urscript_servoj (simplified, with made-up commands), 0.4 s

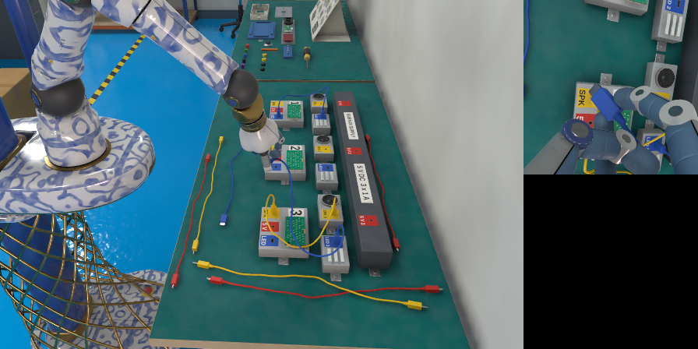R joints 38 33 31 108 11 36 -1, 543 -23 184, 21 34 -92, 93 -36 8, 20, tips 0 28 102, 15 3 147, -10 -1 144. Torso joints 590. Base. Camera 582 -858 780, -6 79 -61, 100 6 -2
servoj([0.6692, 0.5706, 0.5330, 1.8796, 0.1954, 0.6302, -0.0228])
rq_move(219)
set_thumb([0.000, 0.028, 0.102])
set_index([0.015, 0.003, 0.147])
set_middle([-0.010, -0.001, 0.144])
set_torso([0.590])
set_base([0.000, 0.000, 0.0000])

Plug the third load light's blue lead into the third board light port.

servoj([1.0478, 0.6257, 0.7705, 2.0714, 0.1609, 0.2254, -0.5919])
rq_move(246)
set_index([-0.004, -0.001, 0.137])
set_middle([0.008, 0.000, 0.135])
set_base([0.000, 0.000, 0.0001])
